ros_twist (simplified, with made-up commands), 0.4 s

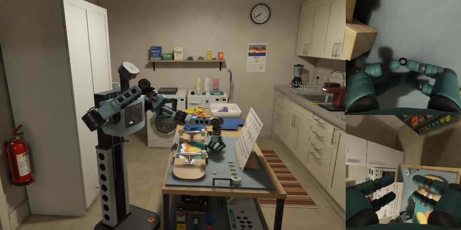R 541 -228 391, 79 0 -61, -57 -36 -74, 30, tips 19 -23 109, 19 23 109, -19 23 109, -19 -23 109. L 604 284 4, 0 0 -100, 60 80 0, 9, tips 19 12 109, 19 -13 109, -19 -13 109, -19 13 109. Base. Camera 1139 -1334 738, -46 85 -26, 88 48 -1

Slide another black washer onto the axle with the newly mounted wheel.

right_twist: {linear: {x: -0.001, y: -0.001, z: 0.000}, angular: {x: 0.00, y: 0.00, z: 0.00}}
right_gripper: {position: 0.030}
right_thumb: {thumb_x: 0.000, thumb_y: 0.000, thumb_z: 0.000}
right_index: {index_x: 0.000, index_y: 0.000, index_z: 0.000}
right_middle: {middle_x: 0.000, middle_y: 0.000, middle_z: 0.000}
right_ring: {ring_x: 0.000, ring_y: 0.000, ring_z: 0.000}
left_twist: {linear: {x: 0.000, y: -0.001, z: -0.002}, angular: {x: 0.00, y: 0.00, z: 0.00}}
left_gripper: {position: 0.000}
left_thumb: {thumb_x: 0.000, thumb_y: -0.006, thumb_z: 0.000}
left_index: {index_x: 0.000, index_y: 0.008, index_z: 0.000}
left_middle: {middle_x: 0.000, middle_y: 0.013, middle_z: 0.000}
left_ring: {ring_x: 0.000, ring_y: -0.013, ring_z: 0.000}
cmd_vel: {linear: {x: 0.000, y: 0.000}, angular: {z: 0.000}}
